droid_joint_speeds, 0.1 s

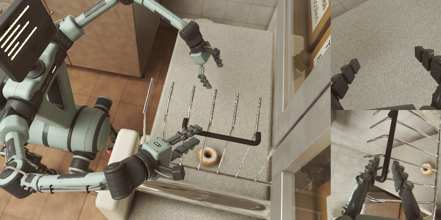R joints -51 138 77 47 149 -69 30, 729 -245 403, 56 73 -39, 0 -47 -89, 30. L joints 122 32 -121 71 -72 56 -160, 774 189 112, 54 -14 -83, -26 -97 0, 116. Torso joints 285. Camera 727 -576 1090, -11 50 -86, 98 22 0

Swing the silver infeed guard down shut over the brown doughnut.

[-0.03, -0.01, -0.02, 0.18, -0.02, 0.17, 0.06, 0.74, 0.00, 0.00, 0.00, 0.00, 0.00, 0.00, 0.00, 0.00, 0.000]
